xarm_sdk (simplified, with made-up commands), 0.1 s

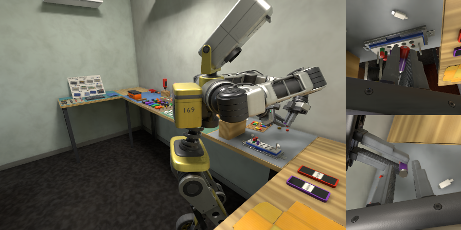R 454 84 142, 87 -1 -50, -32 -79 -53, 26. L 485 88 131, -48 -21 -85, 9 -98 19, 12. Base. Camera -160 -718 498, 4 94 -33, 100 -6 -4
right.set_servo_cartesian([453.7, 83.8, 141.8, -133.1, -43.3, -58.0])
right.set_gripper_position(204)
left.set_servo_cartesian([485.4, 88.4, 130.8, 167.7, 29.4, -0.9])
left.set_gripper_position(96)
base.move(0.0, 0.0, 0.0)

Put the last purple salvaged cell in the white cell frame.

right.set_servo_cartesian([454.5, 84.4, 141.7, -132.5, -43.2, -58.5])
right.set_gripper_position(3)
left.set_gripper_position(3)
base.move(-0.2, 0.0, 0.0)
